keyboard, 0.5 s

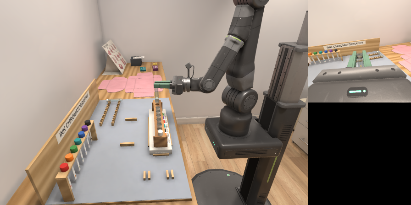R 3 320 807, -99 3 15, 15 -1 99, 18. Base. Camera 539, -1 46 89, 100 3 0

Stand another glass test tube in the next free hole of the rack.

> d6 f15 s4 j1 x18
